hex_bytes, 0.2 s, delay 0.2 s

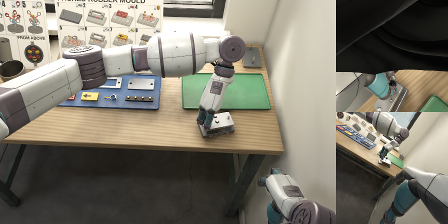R 253 740 264, 0 100 0, 10 0 100, 119, tips 21 -14 152, 30 130 154, 6 130 155. L 140 845 620, -1 100 0, 30 1 95, 16, tips 22 -39 153, 33 -76 154, 9 -76 155. Base. Camera 916, 1 79 61, 100 -1 0

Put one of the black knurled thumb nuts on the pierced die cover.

8008008008008008000008008008008008008008008008007FD807803800800800D387FE8297FE8017DC8038007DA804800800800
